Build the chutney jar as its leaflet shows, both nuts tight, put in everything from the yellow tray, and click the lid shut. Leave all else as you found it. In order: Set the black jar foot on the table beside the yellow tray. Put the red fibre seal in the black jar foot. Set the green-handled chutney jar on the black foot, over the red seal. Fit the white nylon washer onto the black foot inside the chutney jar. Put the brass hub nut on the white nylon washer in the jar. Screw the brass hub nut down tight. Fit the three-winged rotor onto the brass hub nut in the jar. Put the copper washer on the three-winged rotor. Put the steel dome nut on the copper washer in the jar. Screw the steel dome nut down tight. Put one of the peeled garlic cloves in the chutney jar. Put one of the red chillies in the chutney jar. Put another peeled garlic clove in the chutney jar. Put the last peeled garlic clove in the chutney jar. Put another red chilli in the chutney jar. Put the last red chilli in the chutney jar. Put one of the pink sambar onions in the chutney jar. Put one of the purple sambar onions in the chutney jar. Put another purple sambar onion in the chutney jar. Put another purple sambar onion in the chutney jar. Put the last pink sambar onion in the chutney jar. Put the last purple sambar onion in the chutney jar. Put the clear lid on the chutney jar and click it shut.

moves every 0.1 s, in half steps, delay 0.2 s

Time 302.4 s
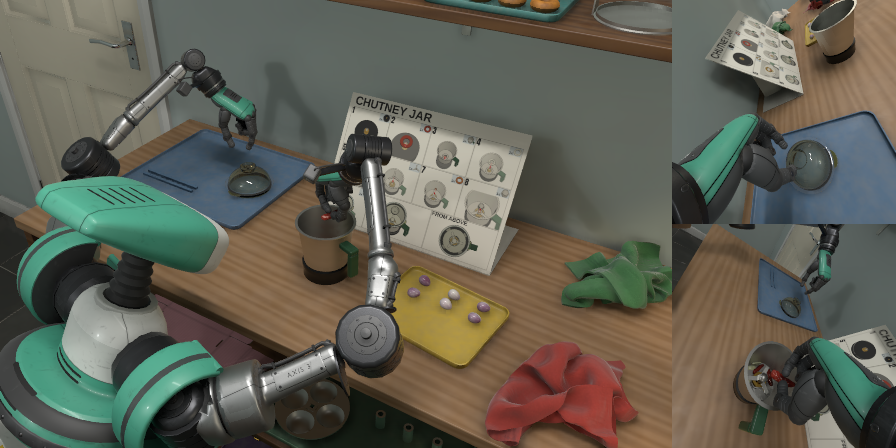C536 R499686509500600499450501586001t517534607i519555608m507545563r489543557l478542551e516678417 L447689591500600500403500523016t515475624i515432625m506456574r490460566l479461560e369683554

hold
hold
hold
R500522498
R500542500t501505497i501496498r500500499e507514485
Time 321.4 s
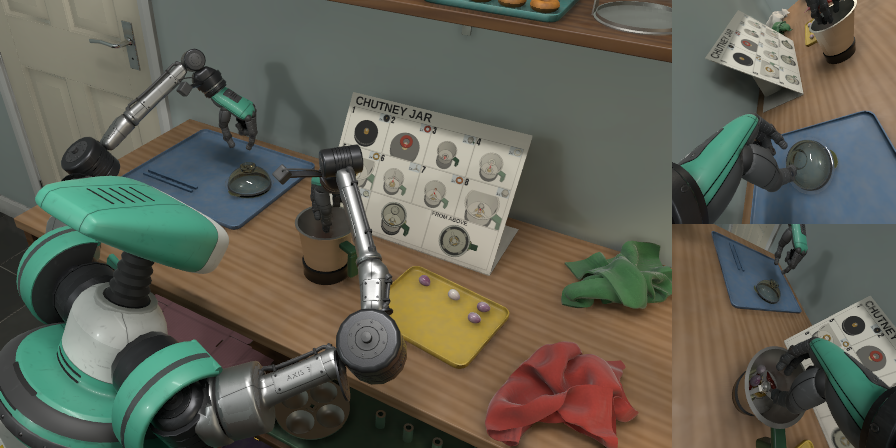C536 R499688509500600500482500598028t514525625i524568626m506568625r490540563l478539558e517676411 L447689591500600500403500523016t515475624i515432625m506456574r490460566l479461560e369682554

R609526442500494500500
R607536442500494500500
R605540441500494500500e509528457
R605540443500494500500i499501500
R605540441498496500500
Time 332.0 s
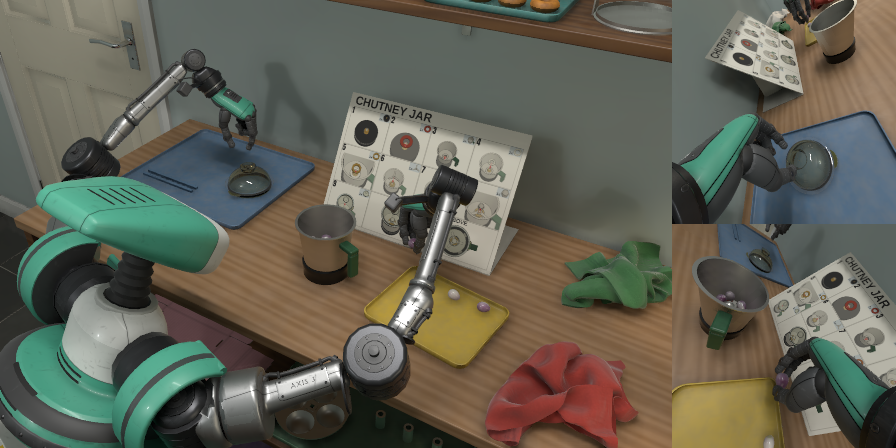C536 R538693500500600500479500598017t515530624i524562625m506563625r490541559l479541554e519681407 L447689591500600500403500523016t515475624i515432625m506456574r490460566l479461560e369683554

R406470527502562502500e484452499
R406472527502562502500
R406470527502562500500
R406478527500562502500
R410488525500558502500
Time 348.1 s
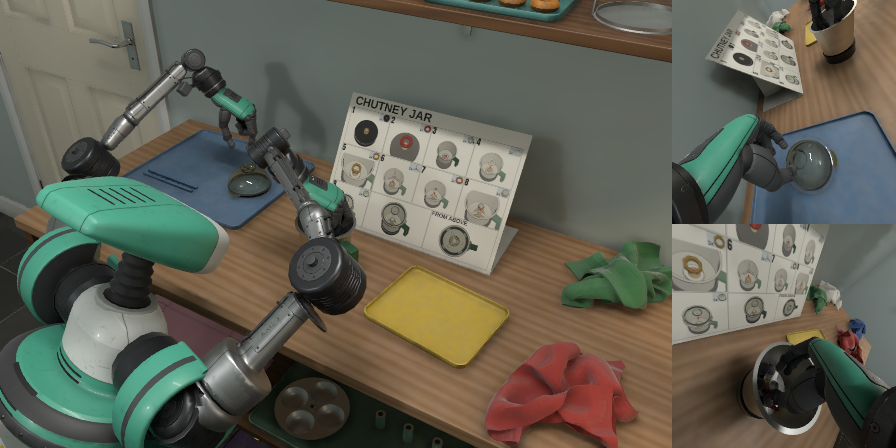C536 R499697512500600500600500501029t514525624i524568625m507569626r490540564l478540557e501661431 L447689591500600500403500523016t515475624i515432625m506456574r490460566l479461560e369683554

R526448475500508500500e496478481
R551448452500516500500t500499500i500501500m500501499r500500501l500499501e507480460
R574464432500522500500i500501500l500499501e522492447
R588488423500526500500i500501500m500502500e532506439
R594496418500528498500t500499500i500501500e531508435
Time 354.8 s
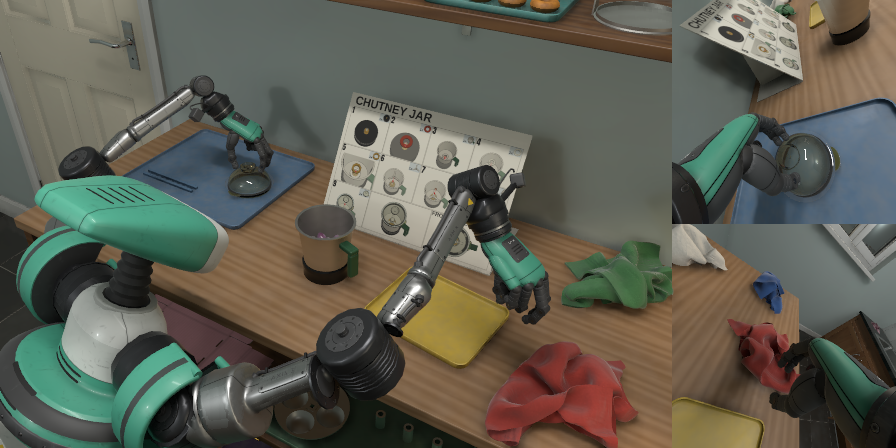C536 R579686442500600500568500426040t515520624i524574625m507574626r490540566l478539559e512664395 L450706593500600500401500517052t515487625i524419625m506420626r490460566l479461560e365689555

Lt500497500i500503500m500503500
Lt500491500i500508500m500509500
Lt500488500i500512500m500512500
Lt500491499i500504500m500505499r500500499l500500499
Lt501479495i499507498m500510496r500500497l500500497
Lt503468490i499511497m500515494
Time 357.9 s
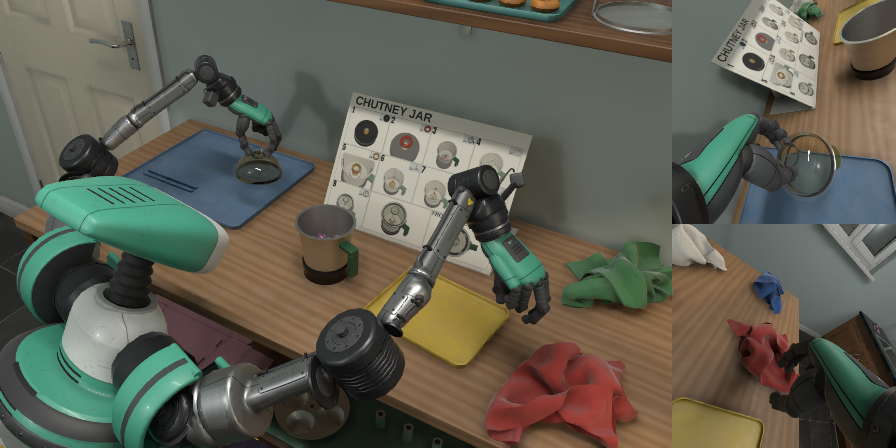C536 R579686441500600500568500426040t515520624i524574625m507574626r490540566l478539559e512664395 L463685572499600500401499489031t515476624i524430625m506430625r490457556l478458551e370679553

L565460391500454502500t502476493i499512497m500510497e556442479
L565458391500454502500t502477493e568436470
L565458391500454500500t502478494e578434460
L567460392502454500500e588434445
L567458392502454500500e595434431
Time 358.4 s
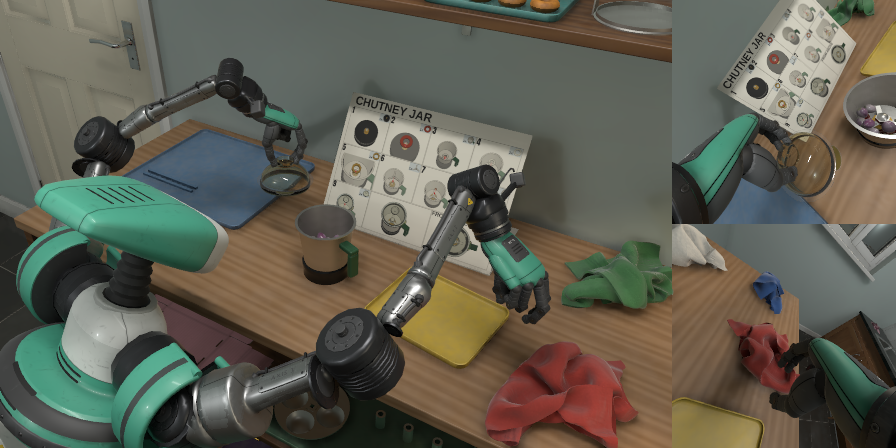C536 R579686442500600500568500426040t515520624i524574625m507574626r490540566l478539559e512664395 L480674542498600499415498448031t515476624i524430625m506430625r490457556l478458551e386664546

L565460391500454500500e596440417
L562464395500458500500e594450408
L555476406500462500500e588464407
L536508438500476500500
L514534472500490500500
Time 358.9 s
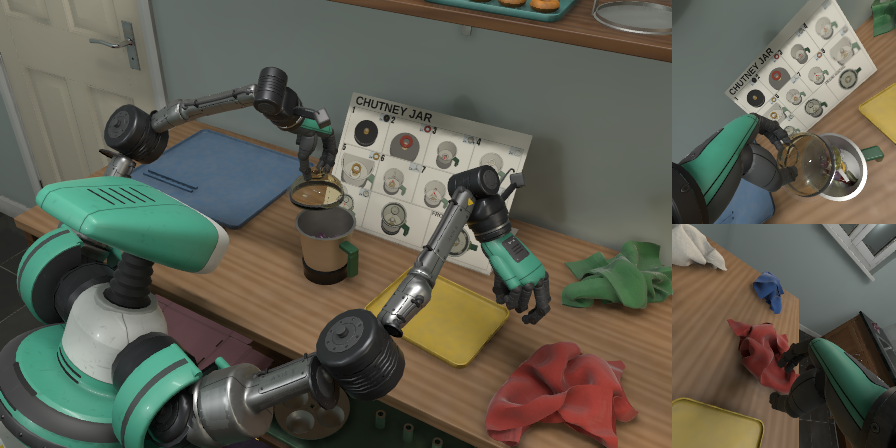C536 R579686441500600500568500426040t515520624i524574625m507574626r490540566l478539559e512664395 L496665516498600499439497421031t515477624i524430625m506430625r490457556l478458551e406651529

L503528495
L500510500500500500500
hold
L498498498
L498500500
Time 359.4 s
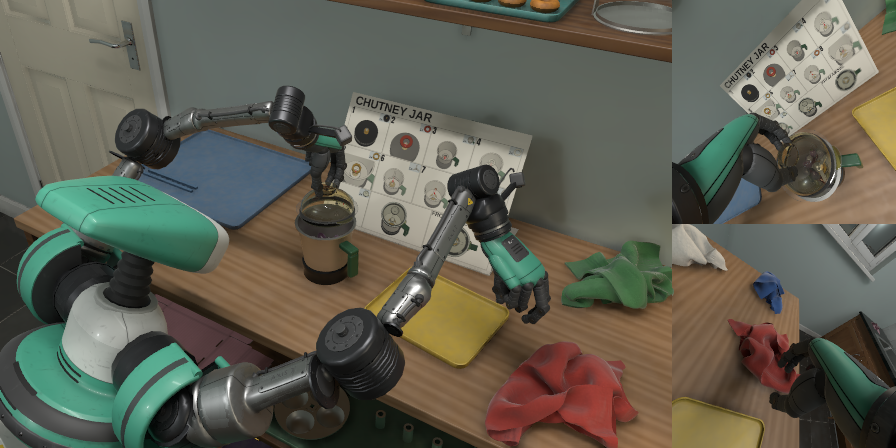C536 R579686442500600500568500426040t515520624i524574625m507574626r490540566l478539559e512664395 L500670510497600499446497416031t515477624i524430625m506430625r490457556l478458551e413651522

L500512502
L502522502
L500520500
L498512500
L498508500
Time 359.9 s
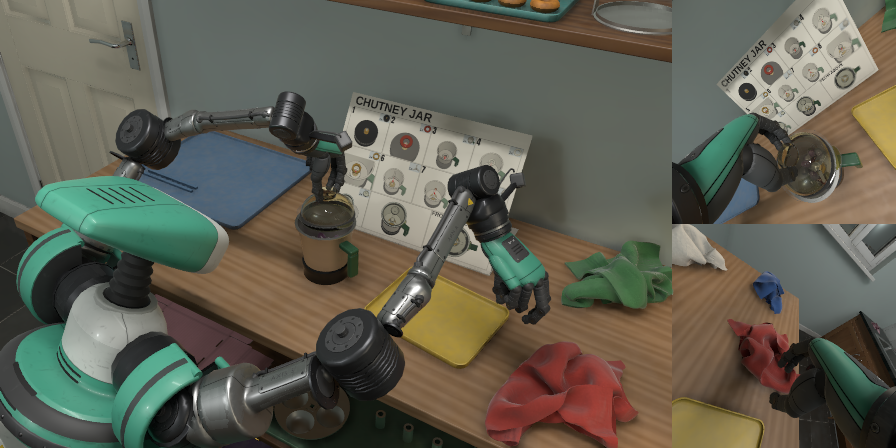C536 R579686442500600500568500426040t515520624i524574625m507574626r490540566l478539559e512664395 L500673510497600499446497416031t515477624i524430625m506430625r490457556l478458551e413652524

L498506500t503478494
L498504502
L495504503
L495502505
L495502505
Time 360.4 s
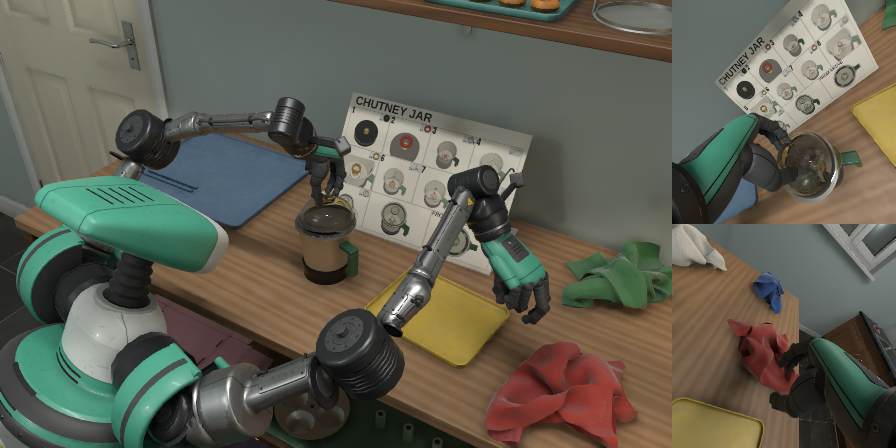C536 R579686441500600500568500426040t515520624i524574625m507574626r490540566l478539559e512664395 L499675511498600499446498416031t515477625i524430625m506431625r490457556l478458551e413652525

L495502503
L494500501
L496502499500498500500
L500502500
L500504500
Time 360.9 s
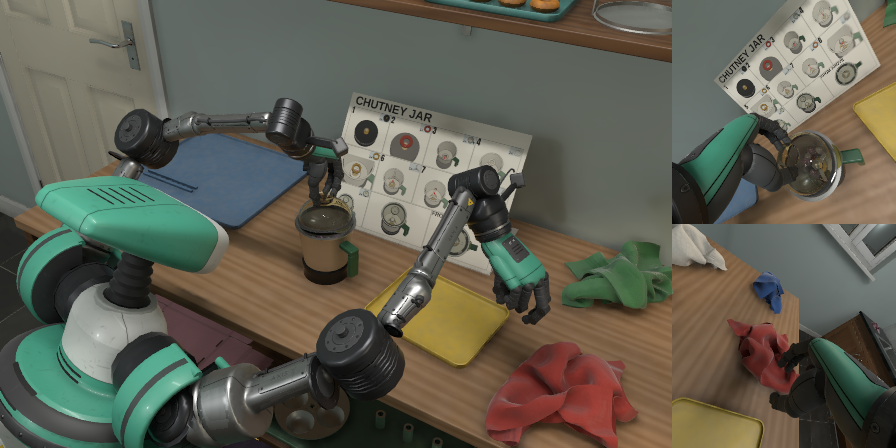C536 R579686441500600500568500426040t515520624i524574625m507574626r490540566l478539559e512664395 L498675511498600499446498416031t516477625i524430625m506431625r490457556l478458551e412653526

L500504498
L502502498
L502502498
hold
hold
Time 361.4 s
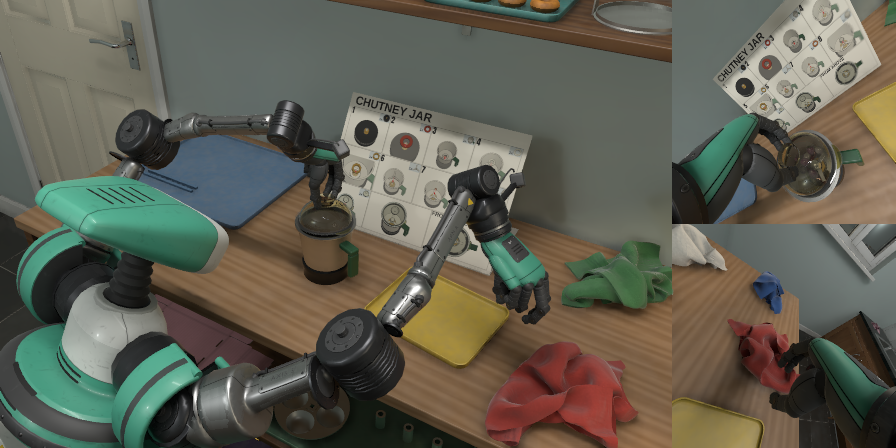C536 R579686442500600500568500426040t515520624i524574625m507574626r490540566l478539559e512664395 L499676511497600499447497415031t516477625i524430625m506431625r490457556l478458551e412653526

hold
L500502498
L503504497
L501508496e498496498
L500510498
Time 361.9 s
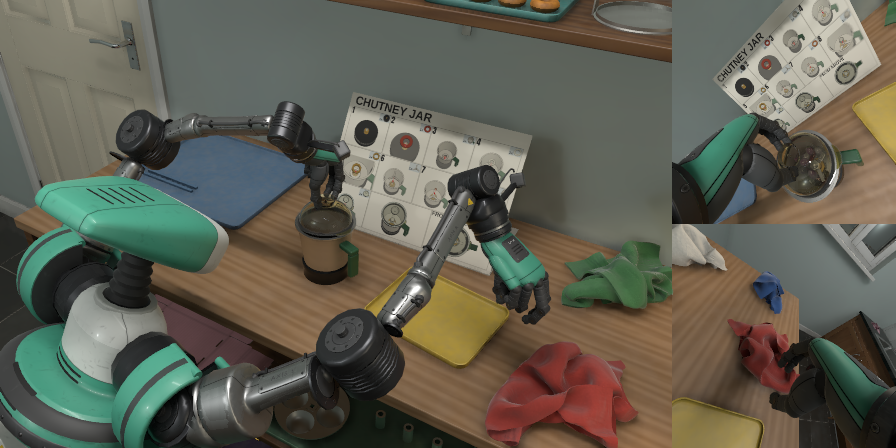C536 R579686442500600500568500426040t515520624i524574625m507574626r490540566l478539559e512664395 L499677511498600499447498415031t516477625i524430625m506431625r490457556l478458551e413653526

L500514498t501476493i498512497m500508498
L500516500
L500520500t501475493
L500526502t501473492m500509498
L502526502m500511497
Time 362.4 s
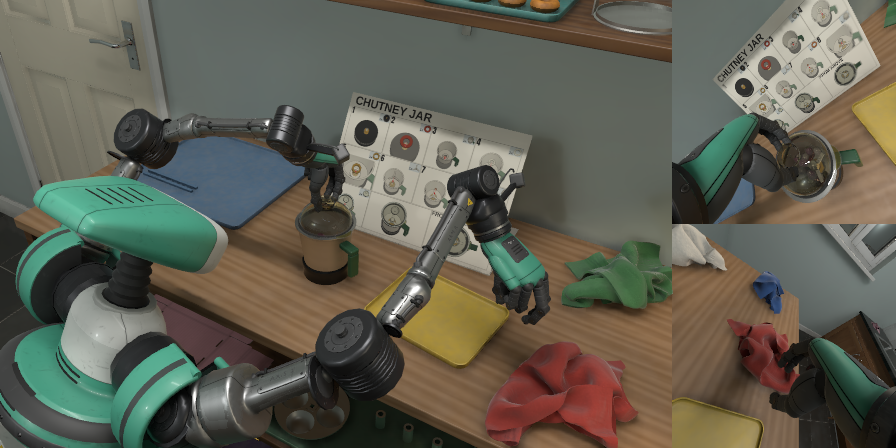C536 R578686441500600500568500426040t515520624i524574625m507574626r490540566l478539559e512664395 L499677510499600500447499415032t516478625i524431625m506431624r490457556l478458551e412652526

hold
Lt502472491
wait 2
L502516500t502470491
L502508500i498512497m500511498
L502500502
L500494502
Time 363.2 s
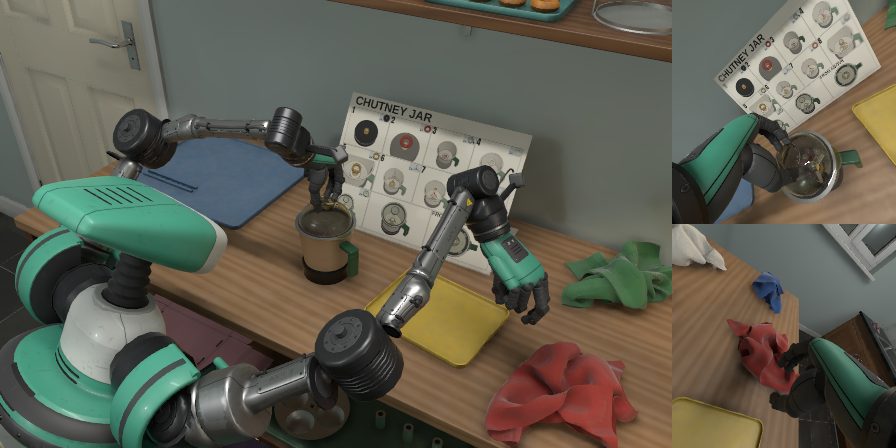C536 R578686441500600500568500426040t515520624i524574625m507574626r490540566l478539559e512664395 L499678510500600500447500415032t516478625i524431625m506432623r490457556l478458551e412653526

L500488500t502472491i499512497
L498484498t501474492i499512497
L498486498t501475493
Lt501477494i498512497m500511496
Lt501478494i498511497
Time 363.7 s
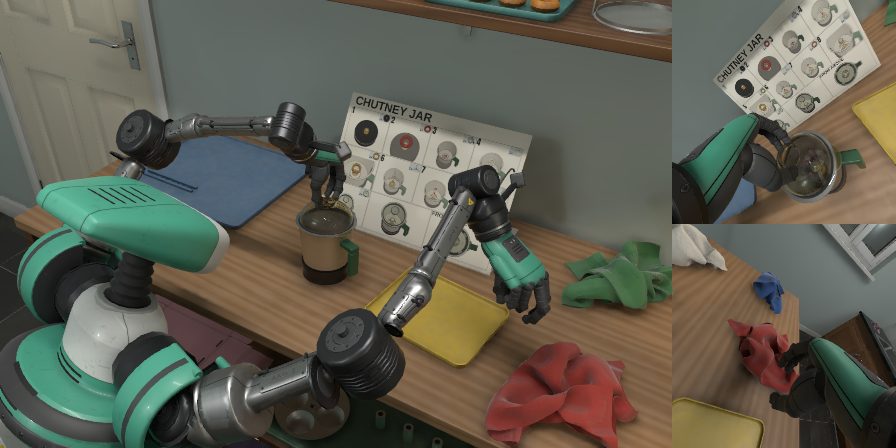C536 R579686442500600500568500426040t515520624i524574625m507574626r490540566l478539559e512664395 L499676511497600499447498415031t516477625i524430625m506431625r490457556l478458551e413652525

Lt501479494i498510497m500510496
Lt501480495
Lm500509497
hold
Lt502478494m500510497
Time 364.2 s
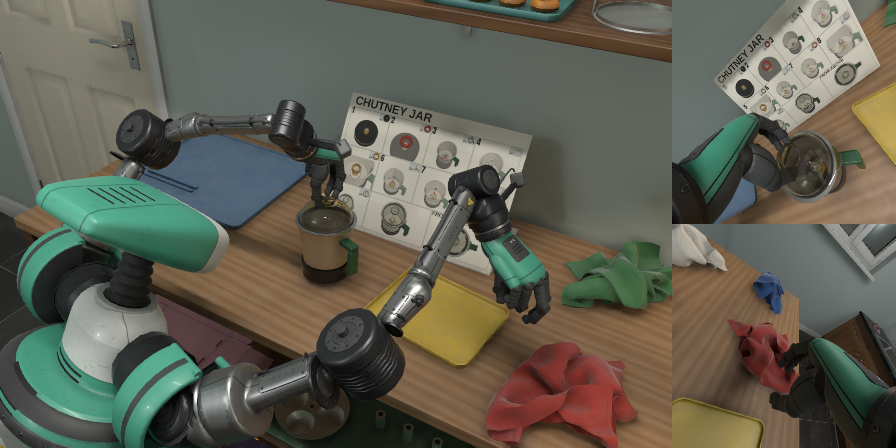C536 R579686442500600500568500426040t515520624i524574625m507574626r490540566l478539559e512664395 L499676511497600499447498415031t516477625i524430625m506431625r490457556l478458551e413652525

hold
hold
hold
hold
L498502500t502477494i498511497m500511496
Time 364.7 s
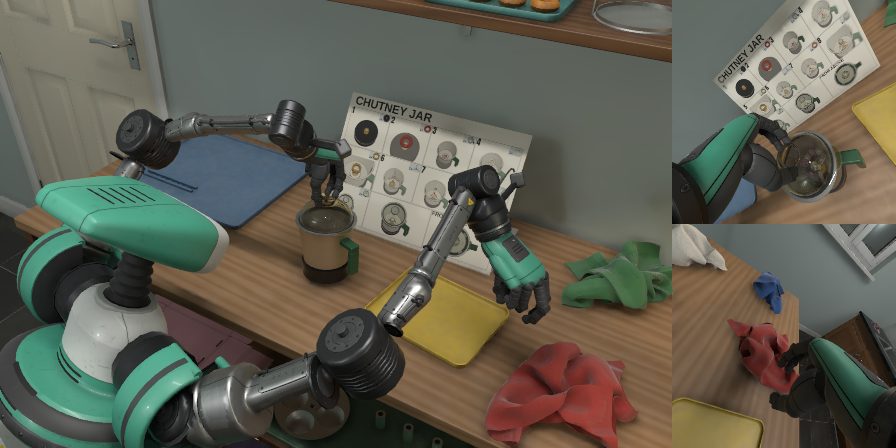C536 R579686442500600500568500426040t515520624i524574625m507574626r490540566l478539559e512664395 L499676511497600499447498415031t516477625i524430625m506431625r490457556l478458551e413652525

L498508500
L498508500
hold
L500504500
Lt500482495i499508498m500508497
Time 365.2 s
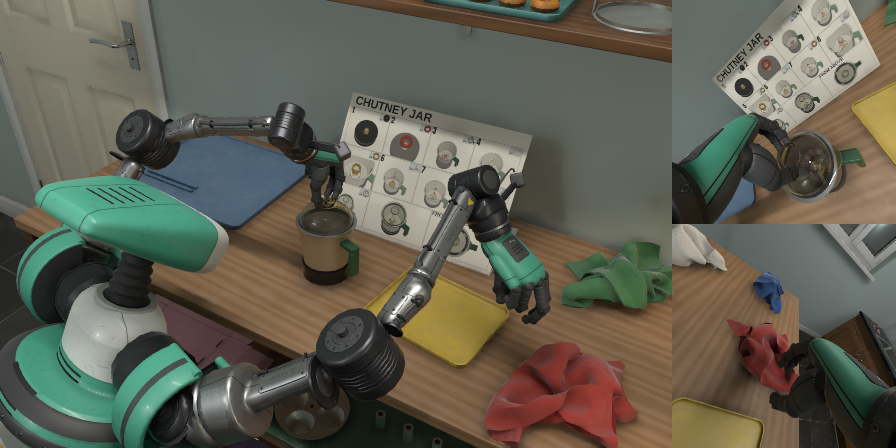C536 R578686441500600500568500426040t515520624i524574625m507574626r490540566l478539559e512664395 L499677510498600499447498415031t516478625i524430625m506432624r490457556l478458551e413653526

Lt500494499i500503500m500503500
Lt500501500i500499500m500499500
Li500498500m500498500
Lt500501500i500497500m500497500
Lt500501500i500497500m500497500
Lt500505500i500494500m500494501r500501501l500501501
Lt499507499i500493500m500492501r500500503l500500503
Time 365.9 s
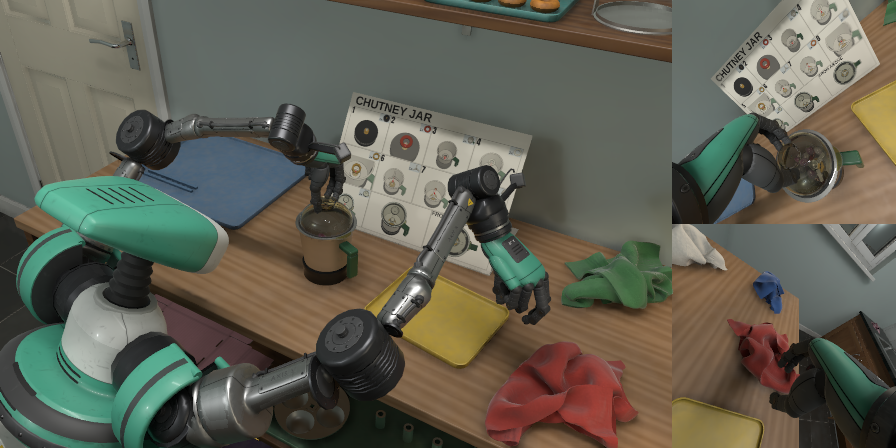C536 R579686442500600500568500426040t515520624i524574625m507574626r490540566l478539559e512664395 L499678511498600499447498415037t516481625i524428625m506430624r490457556l478458551e413653526

Lt499505499r500501504l500501504
Lt499501499r500502507l501503504
Ll501502505
Lm500499500r500500503
L500494500t500501500i500498500m500497500r500500502l500500502
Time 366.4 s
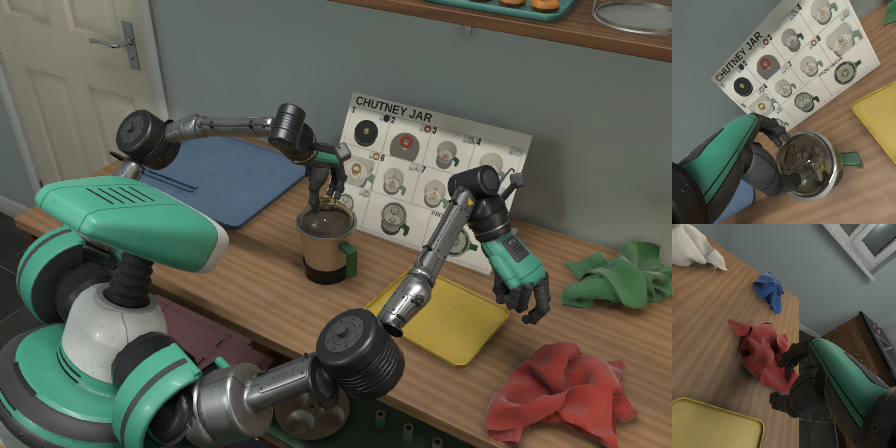C536 R579686442500600500568500426040t515520624i524574625m507574626r490540566l478539559e512664395 L499678511498600499447497415051t516487624i524421625m506422625r490458561l478460555e413653526

L500476500l500500502
L498456500t500502500i500497500m500497500
L491442502t500504500i500496500m500497500r500501501e496480479
L481438510t500502500i500498500e487478483
L460456526t500505500i500495500m500495500e467486511
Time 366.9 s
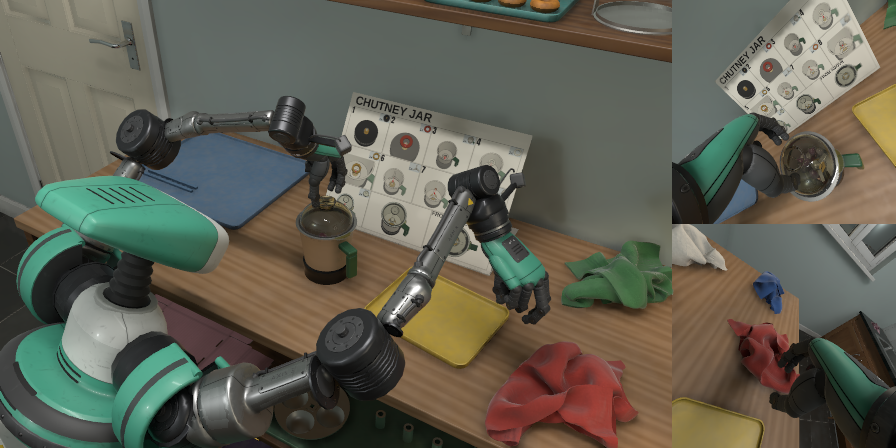C536 R579686442500600500568500426040t515520624i524574625m507574626r490540566l478539559e512664395 L499671511497600498447497415055t515488624i524418625m506418625r490459565l478461560e413651523

L436480541t500502500i500498500m500498500e444498539
L417496553t500506500i500494500m500494500e424506555
L407504560t500502500i500499500m500499500e415516559
L405504559t500507500i500494500m500494500e412520555
L410506556t500502500i500499500m500499500e418524546
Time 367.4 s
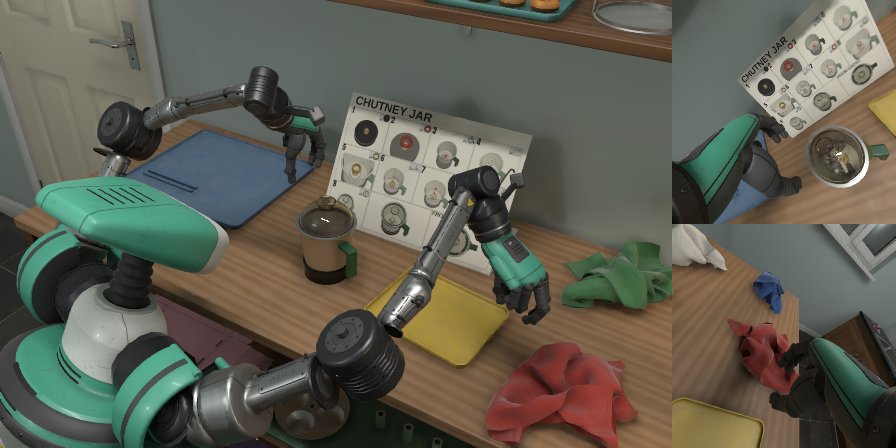C536 R579686442500600500568500426040t515520624i524574625m507574626r490540566l478539559e512664395 L484664521498600499447498415067t515494624i524412625m506412625r490460566l478461560e396650533

L429504546t500505500i500495500m500495500e434522531
L450502532m500496500
L474502517
hold
hold
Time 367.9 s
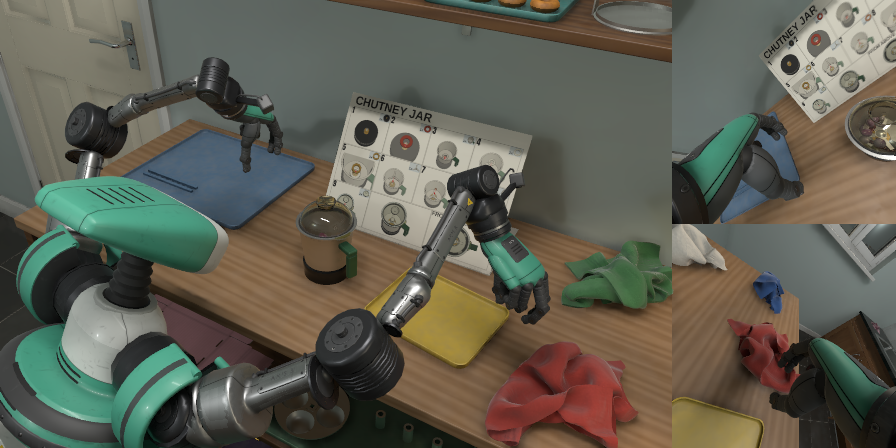C536 R578686442500600500568500426040t515520624i524574625m507574626r490540566l478539559e512664395 L465665533498600499447498415077t515499624i524407625m506407625r490460566l478461560e382655540

L500498498
hold
hold
hold
hold
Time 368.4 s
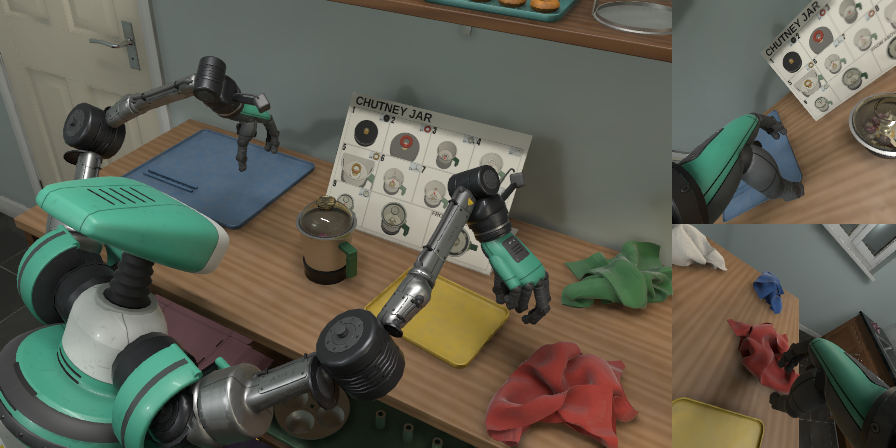C536 R579686442500600500568500426040t515520624i524574625m507574626r490540566l478539559e512664395 L464665533498600499447498415079t515500624i524406625m506406625r490460566l478461560e381656541

hold
hold
hold
hold
hold
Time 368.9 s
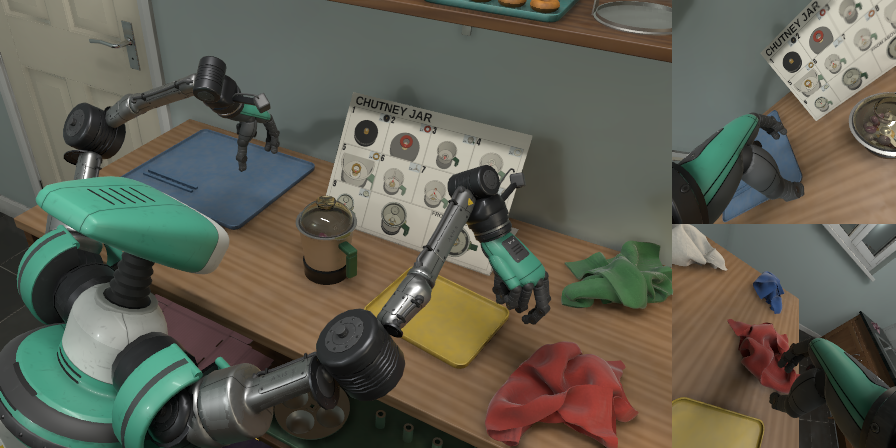C536 R579686442500600500568500426040t515520624i524574625m507574626r490540566l478539559e512664395 L464665533498600499447498415079t515500624i524406625m506406625r490460566l478461560e381656541

done
